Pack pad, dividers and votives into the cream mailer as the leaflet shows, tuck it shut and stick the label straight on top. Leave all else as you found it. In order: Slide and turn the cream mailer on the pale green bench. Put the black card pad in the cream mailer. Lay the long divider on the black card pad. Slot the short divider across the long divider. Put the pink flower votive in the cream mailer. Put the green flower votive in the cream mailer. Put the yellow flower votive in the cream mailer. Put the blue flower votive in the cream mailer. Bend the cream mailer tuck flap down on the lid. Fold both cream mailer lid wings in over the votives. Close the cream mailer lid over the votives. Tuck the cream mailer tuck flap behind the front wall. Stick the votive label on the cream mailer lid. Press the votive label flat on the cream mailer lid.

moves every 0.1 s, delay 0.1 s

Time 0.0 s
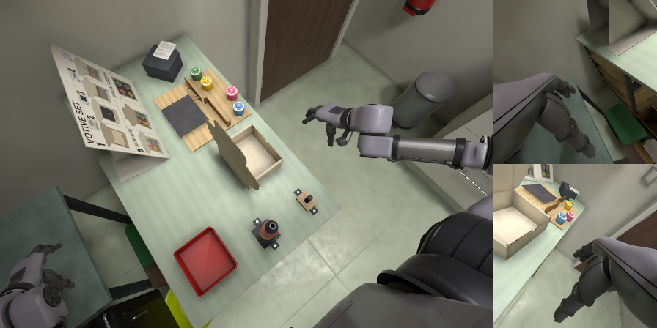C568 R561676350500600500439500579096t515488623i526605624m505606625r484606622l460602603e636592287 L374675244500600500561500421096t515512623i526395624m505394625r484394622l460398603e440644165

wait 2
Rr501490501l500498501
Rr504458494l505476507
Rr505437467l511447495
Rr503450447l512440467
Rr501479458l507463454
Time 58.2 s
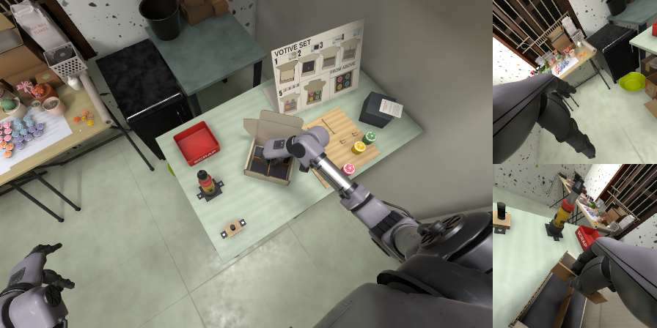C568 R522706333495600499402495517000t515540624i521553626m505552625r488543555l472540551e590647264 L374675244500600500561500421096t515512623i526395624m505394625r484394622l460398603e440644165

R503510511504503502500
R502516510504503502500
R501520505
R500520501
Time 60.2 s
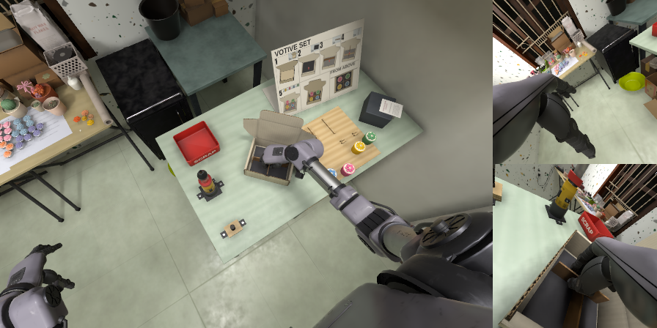C568 R523725337493600503402492520002t514537624i521555626m505554625r488543555l472540551e582649265 L374675244500600500561500421096t515512623i526395624m505394625r484394622l460398603e440644165

Ri501507500m500508500r500497506l500499504
Rt500496500r500498507l500499504
Rt500499500m500502500r500499506l500499505
Rr500500504l500499504
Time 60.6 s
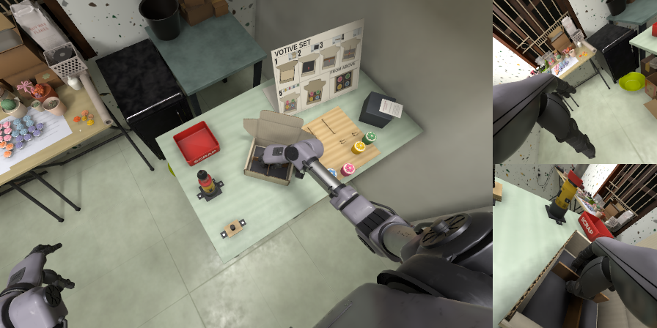C568 R523725337493600503402492520016t515531624i522562626m505562625r489540561l473539554e582649265 L374675244500600500561500421096t515512623i526395624m505394625r484394622l460398603e440644165

Rr500500503l500499504
hold
hold
R500491500
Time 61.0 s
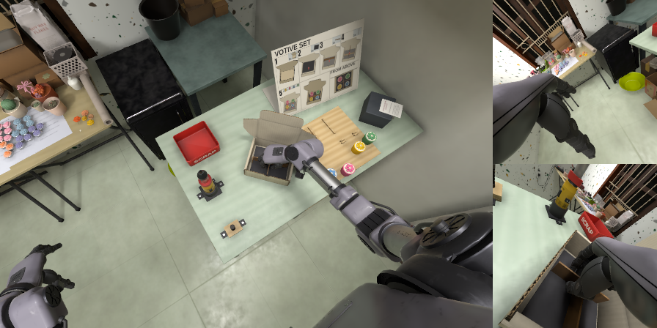C568 R523725337493600503402492520017t515531624i522562626m505562625r489540566l473538559e582649265 L374675244500600500561500421096t515512623i526395624m505394625r484394622l460398603e440644165

R500481500
R500474499
R500471497
R499468494
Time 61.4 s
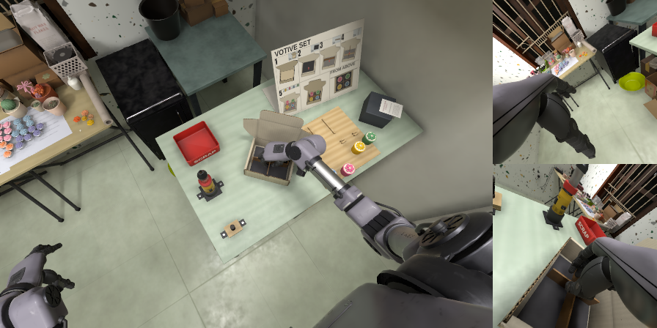C568 R523717336493600503402492520017t515531624i522562626m505562625r489540566l473538560e585648264 L374675244500600500561500421096t515512623i526395624m505394625r484394622l460398603e440644165

R498468494
R498478496
R499491498
R500498499
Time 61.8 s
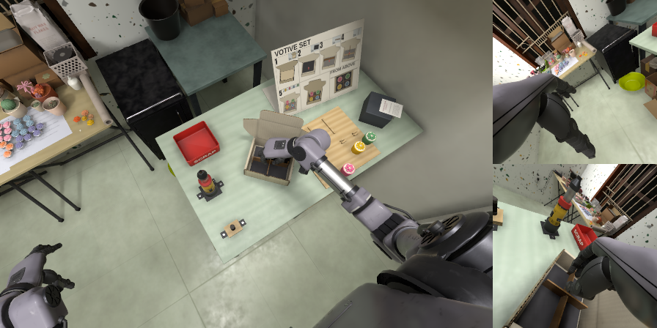C568 R522706334493600503402492520017t515531624i522562626m505562625r489540566l473538560e590647262 L374675244500600500561500421096t515512623i526395624m505394625r484394622l460398603e440644165

hold
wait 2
Rt500496501i501506501m500497498
Rt500483503i502520503m500486485
Rt500468501i503533501m500480467
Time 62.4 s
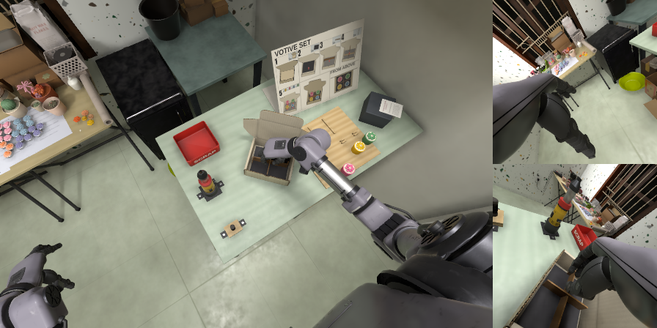C568 R522706334493600503402492520018t515530625i522564626m505562625r489540566l473538560e591647262 L374675244500600500561500421096t515512623i526395624m505394625r484394622l460398603e440644165

Rt500464497i503534497m500488460
Rt500474496i502522496m500496468
Rm500501483
Rm500500493
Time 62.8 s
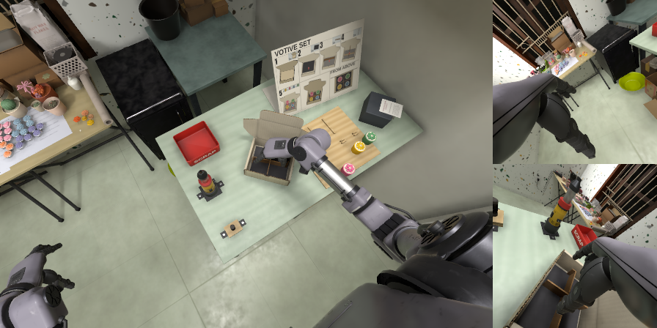C568 R522706334493600503402492520065t515493624i526602625m505543581r489540566l473538560e591647262 L374675244500600500561500421096t515512623i526395624m505394625r484394622l460398603e440644165

hold
R502499500500503500500t500501500i500498500
R511499498498514499500t500504501i499495501
R521499495496526498500t500507501i499493501
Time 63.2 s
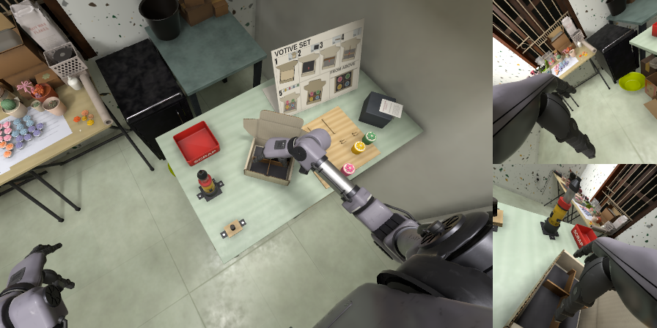C568 R522706334493600503403492521070t515489623i526604625m505543575r489540566l473538560e591647262 L374675244500600500561500421096t515512623i526395624m505394625r484394622l460398603e440644165

R529498493495532498500t500510501i499491501
R533496493495534498500t500511500i499490500
R534495493496534497500t500511500i499490500
R535495491496534497500t500501500i500499500
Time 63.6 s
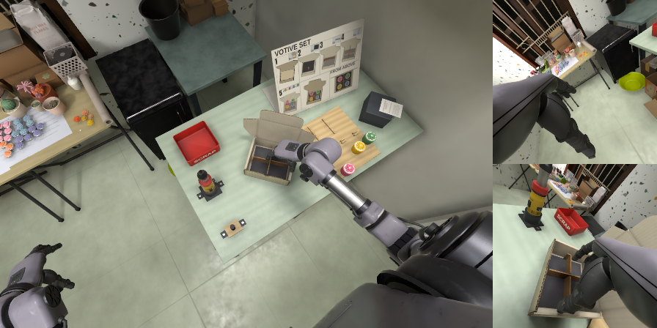C568 R531705332496600499416497554056t515498625i525595626m505543574r489540566l473538560e599645253 L374675244500600500561500421096t515512623i526395624m505394625r484394622l460398603e440644165

R533496490496534497500t500508500i499493500m500500498r500500499l500500499
R532496491496534497500t500504500i500498500m500500499r500500501l500499500
R530497491497534498500i500497500m500500501
R531498492498535498500t500502500i500497500m500500501r500500501l500500501
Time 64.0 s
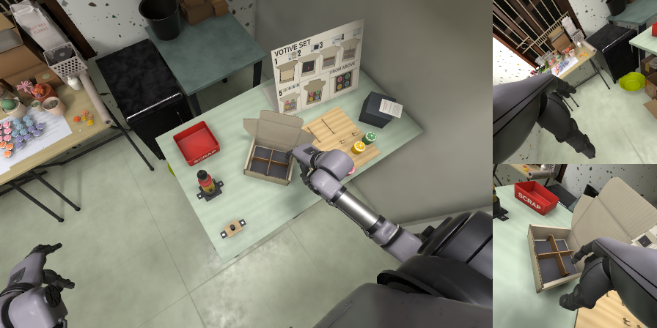C568 R547703328498600493457505590042t515508624i524586626m505543573r489540565l473538559e605642243 L374675244500600500561500421096t515512623i526395624m505394625r484394622l460398603e440644165

R532499494499535498500t500509500i499490500m500500498r500500498l500501498
R533500497499535497500t499500500i500499500m500501500r500499500l500501500
R535502500500534497500t500498500m500500501
R538504503501534497500r500500501
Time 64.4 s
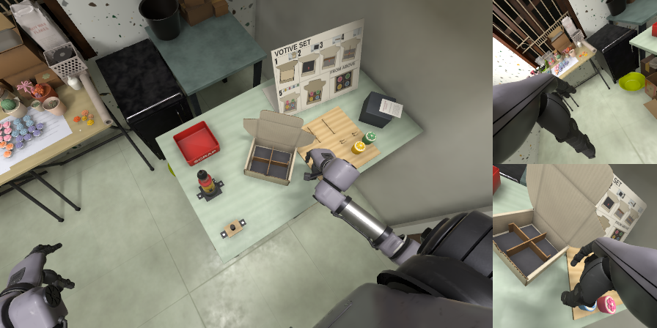C568 R560702326497600492505508600034t515513625i523580626m505544573r489540565l473538559e607640238 L374675244500600500561500421096t515512623i526395624m505394625r484394622l460398603e440644165

R542505505501535497500
R543505507501535496500t500499500
R543506508501535496500
R542506509501534497500
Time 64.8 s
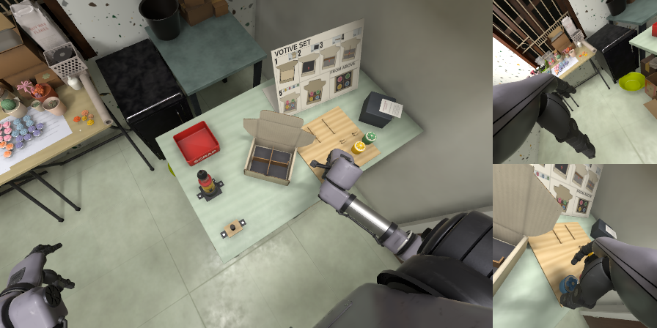C568 R577704328497600495553506585040t515509625i524584626m505544575r489540566l473538560e611638242 L374675244500600500561500421096t515512623i526395624m505394625r484394622l460398603e440644165

R542505508501535497500
R540503507501534497500
R535503504501533498500
R532503502501531498500
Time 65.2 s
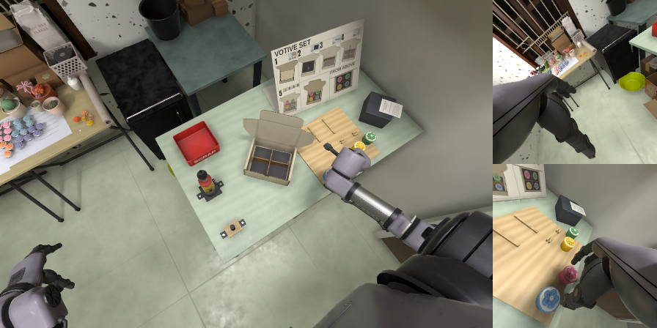C568 R594706331498600498586502550041t515508625i524584626m505544575r489540566l473538560e614636251 L374675244500600500561500421096t515512623i526395624m505394625r484394622l460398603e440644165

R520502501501521498500
R509500501500509499500
hold
R501500500
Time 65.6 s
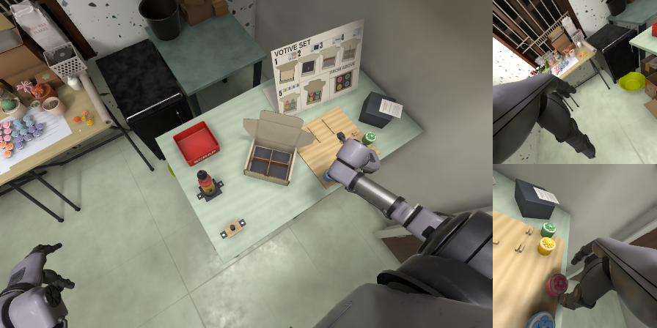C568 R603706332500600500598500522041t515508625i524584626m505544575r489540566l473538560e615634257 L374675244500600500561500421096t515512623i526395624m505394625r484394622l460398603e440644165

hold
hold
R500511500
R500521500
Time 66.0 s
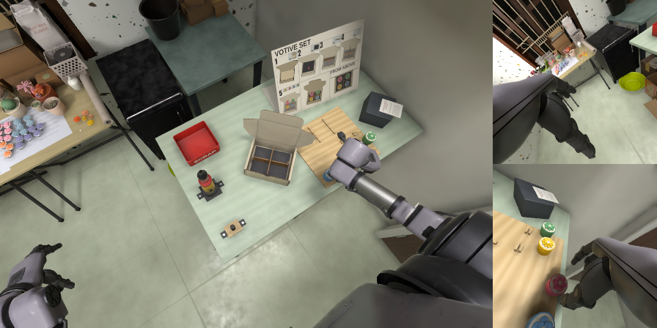C568 R603707332500600500598500522041t515508625i524584626m505544575r489540566l473538560e615634257 L374675244500600500561500421096t515512623i526395624m505394625r484394622l460398603e440644165

R499525499
R499523499500501499500
R500520500
R500518500
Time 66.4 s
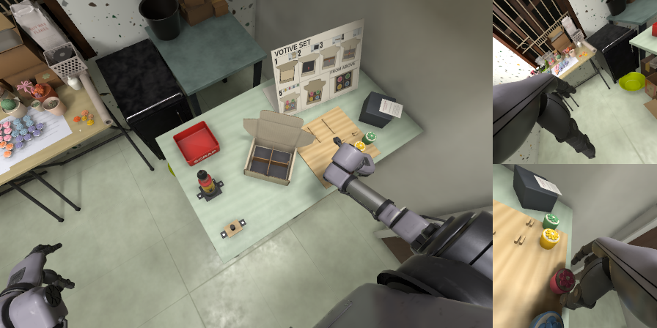C568 R603717332500600499598500521041t515508625i524584626m505544575r489540566l473538560e609639256 L374675244500600500561500421096t515512623i526395624m505394625r484394622l460398603e440644165

R500511500
hold
hold
Ri500499500
Rt500504500i500496500
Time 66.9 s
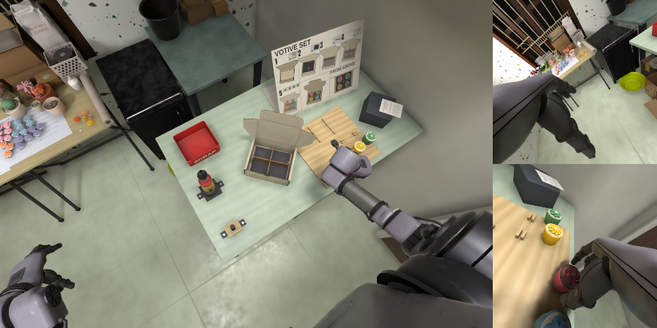C568 R603721332501600500598499521041t515508625i524584626m505544575r489540566l473538560e605641255 L374675244500600500561500421096t515512623i526395624m505394625r484394622l460398603e440644165

Rt500507500i499492500
Rt500510500i499490500
Rt500509500i499495500
Rt500508500i499495500
